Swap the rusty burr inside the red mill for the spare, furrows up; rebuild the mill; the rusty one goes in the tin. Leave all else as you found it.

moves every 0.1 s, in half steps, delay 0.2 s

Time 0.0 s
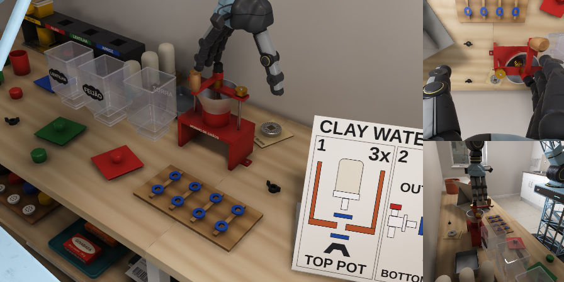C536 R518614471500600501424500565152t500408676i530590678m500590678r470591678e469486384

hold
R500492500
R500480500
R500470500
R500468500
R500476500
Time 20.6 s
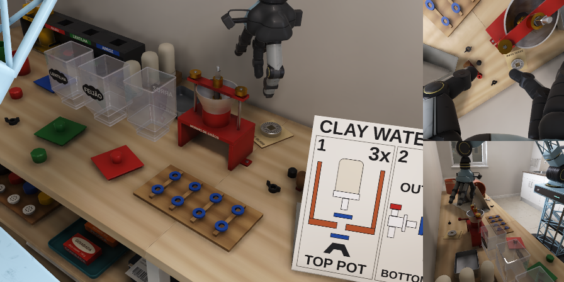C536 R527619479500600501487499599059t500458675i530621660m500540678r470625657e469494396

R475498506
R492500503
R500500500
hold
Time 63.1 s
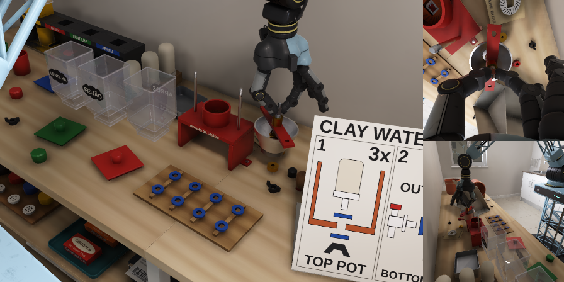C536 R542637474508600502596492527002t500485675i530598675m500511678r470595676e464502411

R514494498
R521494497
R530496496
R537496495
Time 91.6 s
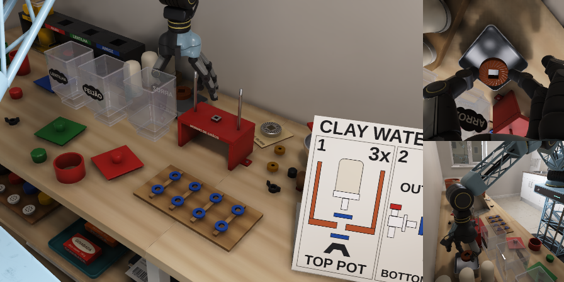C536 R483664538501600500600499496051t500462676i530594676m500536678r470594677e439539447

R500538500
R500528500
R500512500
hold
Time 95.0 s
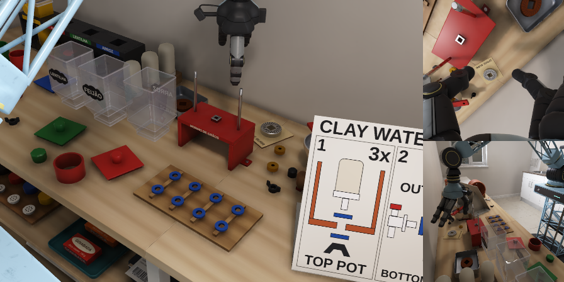C536 R522633512500600501486499599070t500452675i530624657m500546678r470623658e475516418

R580538492500424500500
R575556494500450500500
R561576497500478500500
R533596500
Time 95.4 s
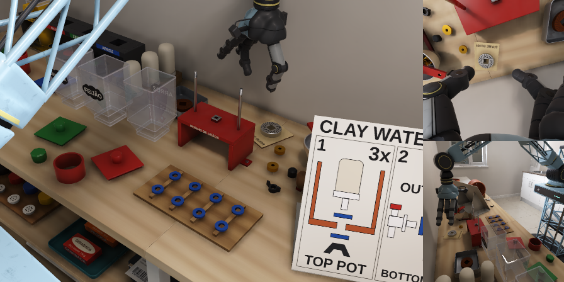C536 R538640510500600500435500576070t500452675i530624657m500546678r470623658e488527417

R513604499
R500588500501500498500
R497564501
R498530499
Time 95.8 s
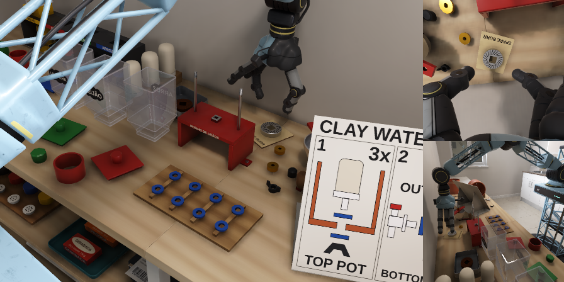C536 R545659510499600499432500573070t500452675i530624657m500546678r470623658e493540421

R498510499
hold
hold
R504520502500498500500t500502500m500498500
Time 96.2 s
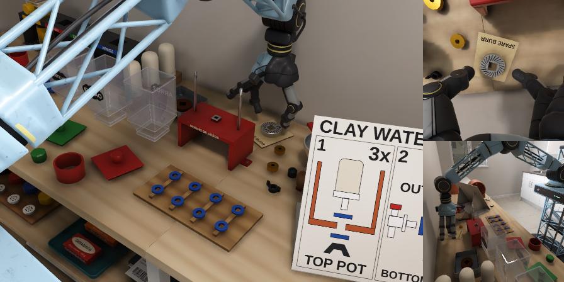C536 R544665510500600500431500573070t500452675i530624657m500546678r470623658e493541422

R506538501500496500500t500505500m500495500
R506550501500496500500
R504544502502496501500t500505500m500495500
R500526500t500505500m500495500
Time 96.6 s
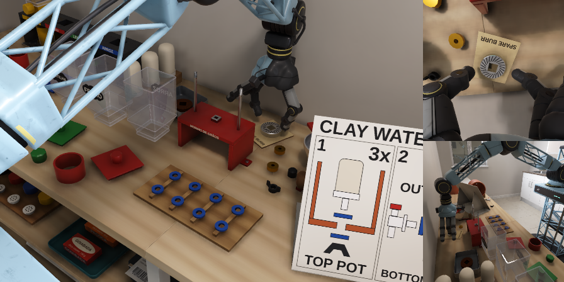C536 R545670510500600499430500572065t500455676i530624657m500543678r470623658e495546423

R500510500t500505500m500495500
Rt500505500m500495500
Rt500505500m500495500
R500500500t500503500m500495499r500501499
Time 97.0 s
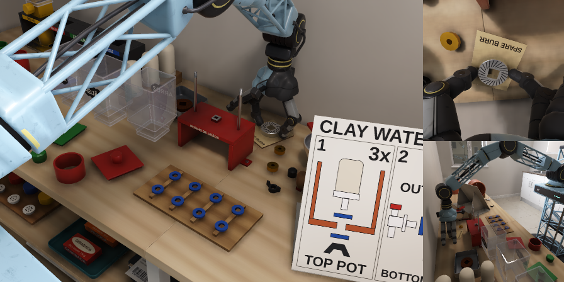C536 R545675510499600500429499571056t500459676i530624657m500538678r470623658e496548423

Rt500509498i500495504m500485496r500498502
Rt500516496i500493506m500476493r500494505
Rt500518495i500492506m500474492r500491507
R500496500t500518496i500492506m500473493r500491507
R497478501i500492506r500493505
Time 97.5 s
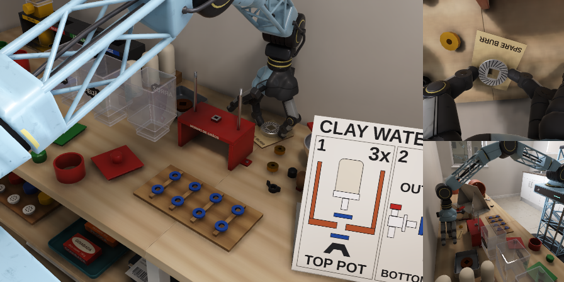C536 R545675510500600500429500571051t500461676i530621660m500536677r470621661e495548423

R491454505i500492505m500473492r500497502
R473428516i500492505
R450416528i500492505r500501499
R426414541i500492505
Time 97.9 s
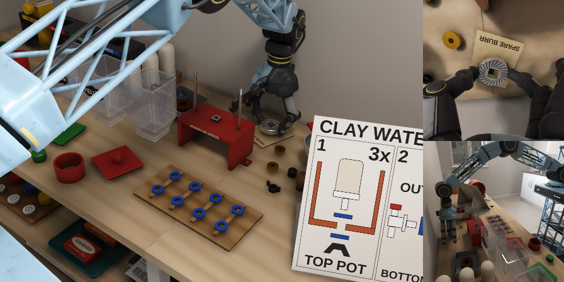C536 R544669511500600500429499571051t500462675i530610668m500536678r470607671e493543422

R411420545498504499500i500492504
R404434538498520499500i500492504
R407448521500540500500i500493504
R418456491500560500500e435434499
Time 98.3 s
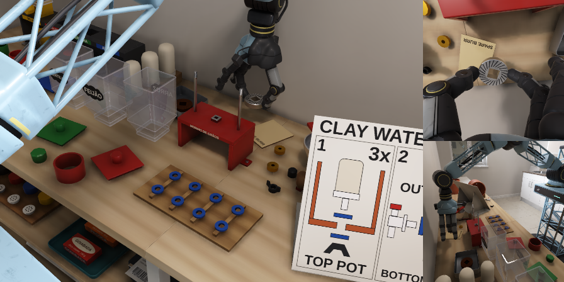C536 R528653519500600500431500572051t500462675i530601673m500536678r470603673e482532425

R430464461500572500500e436422486
R444474429502584501500e441414471
R461484403502594501500
R475496390499596502500
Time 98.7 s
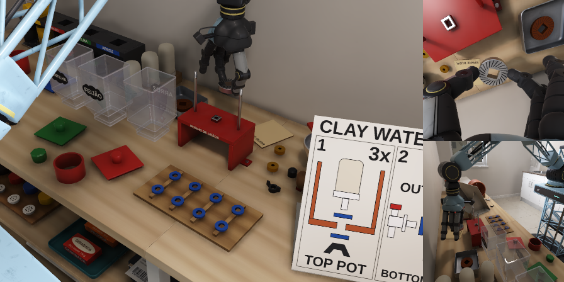C536 R514645517500600500462500592051t500462675i530596676m500536678r470603673e472521424

R484508396499588502500
R492522422499560502500
R497526448500532500500
R497520477498512499500
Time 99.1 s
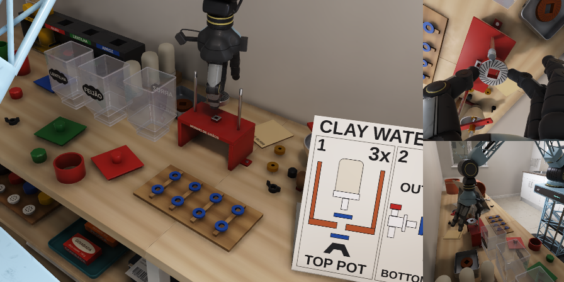C536 R507645495500600502532498595051t500462676i530595676m500536678r470603673e461504415

hold
hold
hold
hold
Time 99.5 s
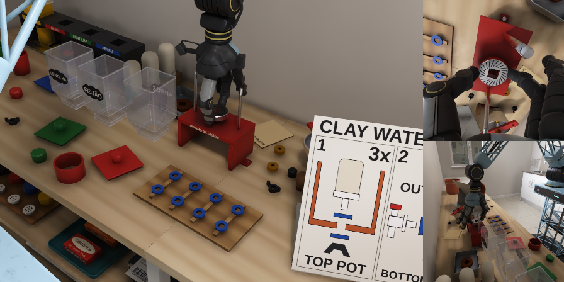C536 R507649490501600501541498591051t500462676i530595676m500536678r470603673e461504415

R499502502
R500506504
R500508504
R500508504500498500500
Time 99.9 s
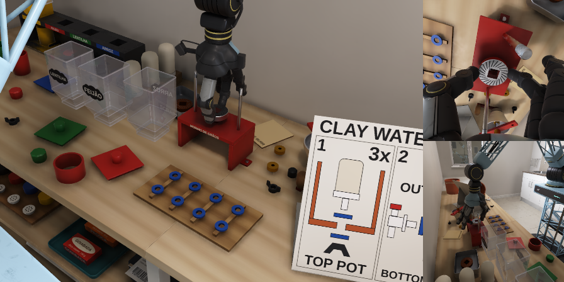C536 R507649491501600501540499591051t500462676i530595676m500536678r470603673e461504415

R499508502
R499508502
R500508500
R500508500
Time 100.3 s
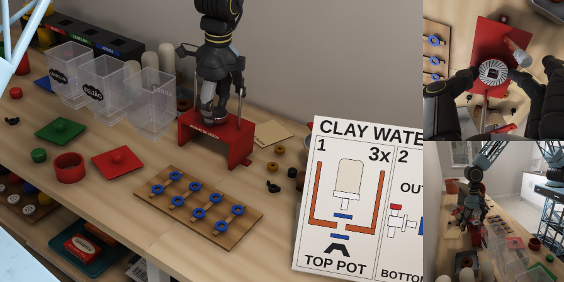C536 R507651491501600501540499592051t500462676i530595676m500536678r470603673e461505416

R500510500
R500510500
hold
R500498500
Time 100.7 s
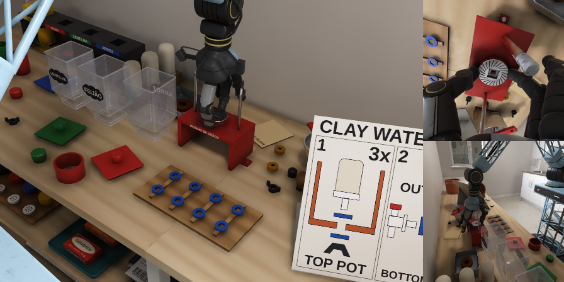C536 R507653492501600501540499592051t500462675i530595676m500536678r470603673e462507417

hold
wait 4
Rt500513497m500479495r500504498
Rt500505499m500493499r500501499
Rt500499500m500501500r500499500
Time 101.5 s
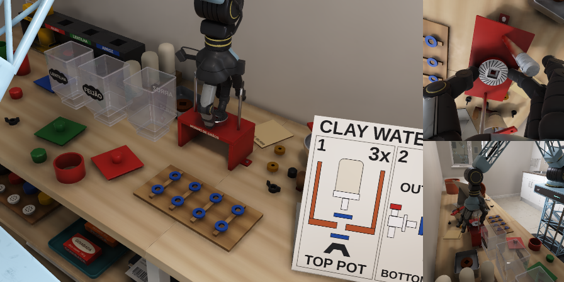C536 R507653492501600501540499592051t500462676i530595676m500536678r470603673e462507417

Rr500499501
R500498500t500499500
Rm500501500
R500496500t500497500i500504498m500503500r500502499
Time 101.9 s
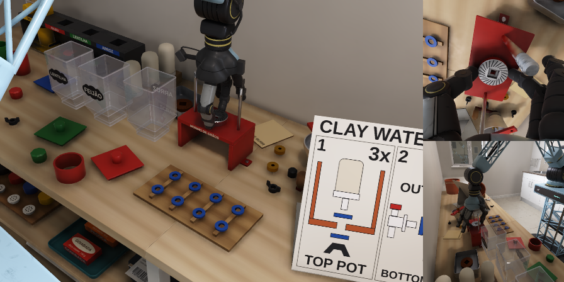C536 R507653492501600501540499592055t500460676i530595676m500538678r470604673e462507417

R498492499t500493500i500512493m500507500r500508495
R498474499t500489500i500517491m500510500r500514490
R496454500t500488500i500516490m500511500r500511492
R481436507t500488500i500516489m500511500r500506495
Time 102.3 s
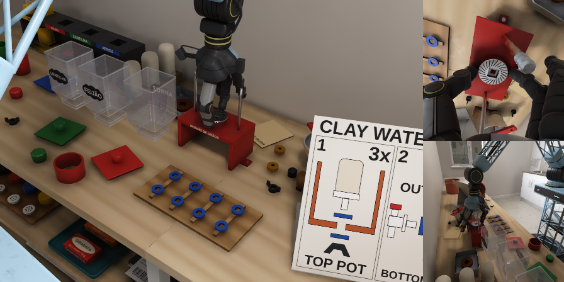C536 R507651492501600501540499592066t500454676i530605671m500543678r470610669e461505416

R458432516499498502500t500488500i500511491m500512500r500509492
R426434528499496502500t500492500i500512490r500509492
R402442532500494500500
R384452533500492500500i500505496r500509492
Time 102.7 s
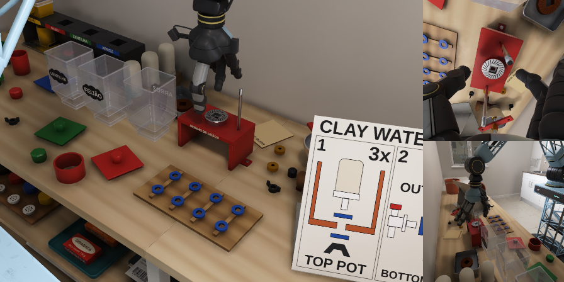C536 R498638495500600501538499592092t500442676i530619662m500557678r470615665e455499412

R377462530500492500500i500503497
R372472521497492501500
R370480507497492501500i500501499r500503497
R370488487499492502500
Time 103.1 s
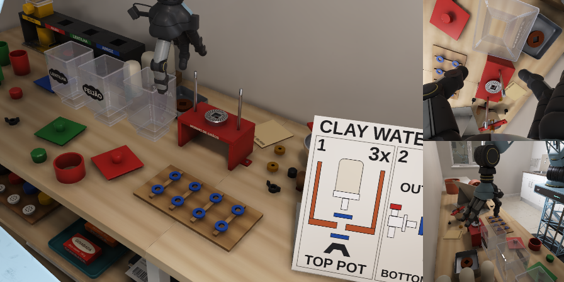C536 R474629500501600501533499594095t500440676i530624657m500558678r470619662e442493411

R376494468500492500500
R385500448500492500500r500507494
R394508434499492502500
R404516417499494502500
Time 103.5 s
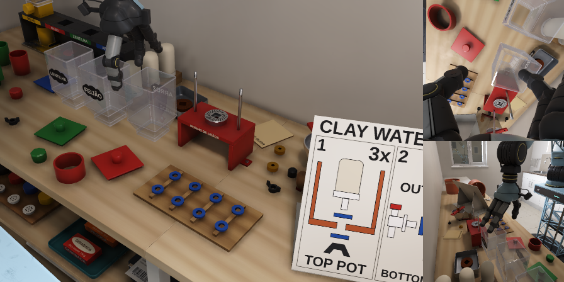C536 R451628496501600501529499596095t500440676i530625657m500558678r470617664e433489407

R411524407499492502500
R417534403497492501500
R427544405497492501500
R443556422497494501500
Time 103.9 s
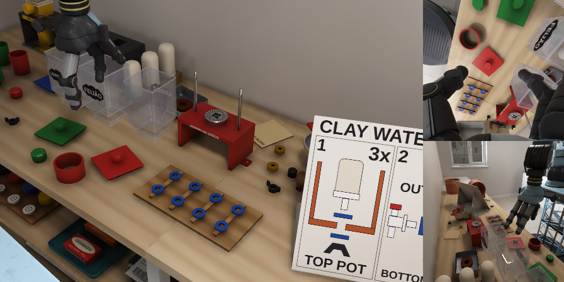C536 R429633476500600501523499597095t500440676i530625657m500558678r470624658e424480396

R458568442499494502500
R478586470499496502500
R492596490499496502500
R499584497
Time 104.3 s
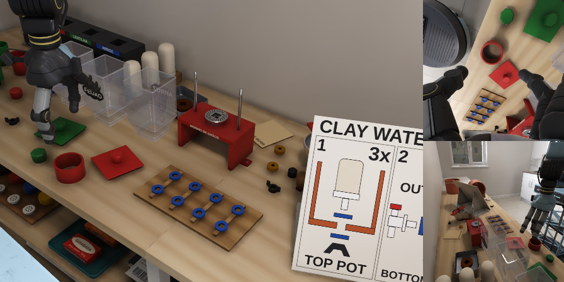C536 R420647464500600501519500598095t500440676i530625657m500558678r470624658e421482399

R501562498
R501530498
R500510500
hold
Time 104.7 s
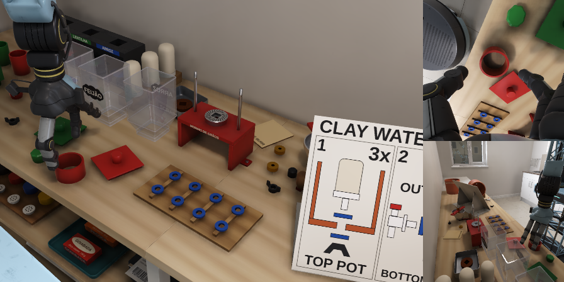C536 R419660464499600500518500598095t500440676i530625657m500558678r470624658e421488408

hold
R501522503t500503500m500497500
R501544503t500505500m500495500
R501556503
R501548503m500495500
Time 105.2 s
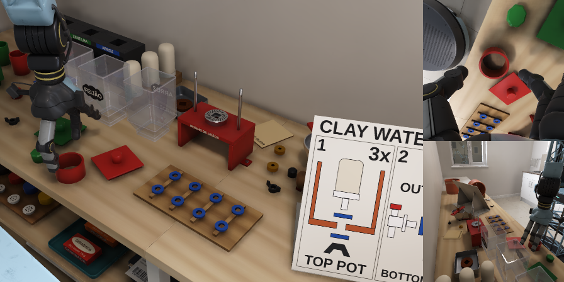C536 R419662464499600500518500598095t500440676i530625657m500558678r470624658e421490411

R500530500m500495500
Rt500502500m500495500
Rt500504500m500495500
Rt500505500m500495500
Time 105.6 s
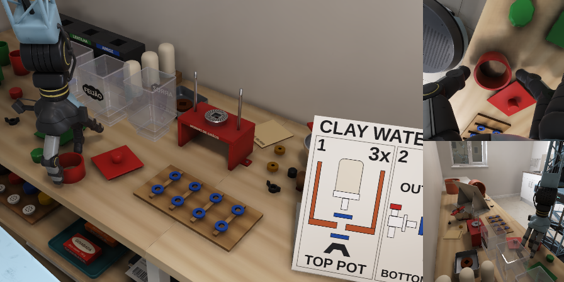C536 R420672465499600500518500598084t500444676i530625657m500551678r470624658e421497418

Rt500505500m500495500
Rt500505500m500495500
Rt500505500m500495500
Rt500505500m500495500
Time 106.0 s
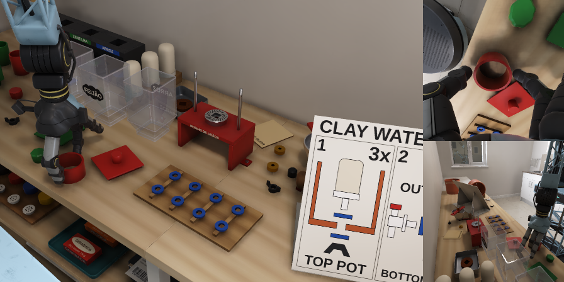C536 R419672464499600500518500598075t500448676i530625657m500547678r470624658e421497418

Rt500505500m500495500
Rt500501500m500498500
Rt500506499i500497503m500490498r500499501
Rt500511498i500493506m500482496r500495504
Rt500515497i500493506m500476494r500491507
